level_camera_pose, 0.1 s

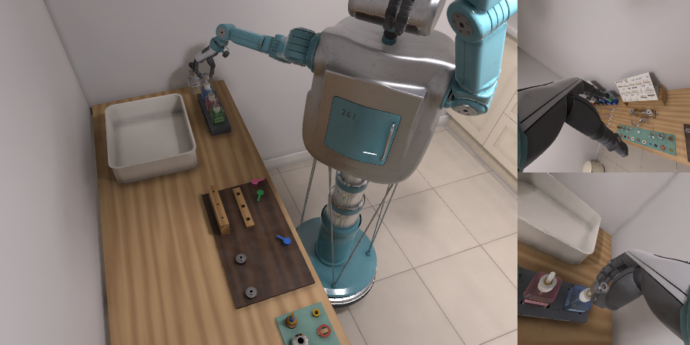R -238 968 1440, -1 100 -1, -100 -1 2, 27, tips 14 25 124, 24 66 125, 7 68 125. L 214 266 556, -9 98 -16, 46 19 87, 96, tips 15 12 123, 21 -106 124, 4 -106 125. Base. Camera 1133, 0 75 66, 100 0 0
R440742610499600499400499502027t500500500i500500500m500500500 L554566389491598484546519587096t500500500i500500500m500500500 B500500500

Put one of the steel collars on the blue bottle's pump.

R440745610499600499400499502012t501515496i499494498m500493498
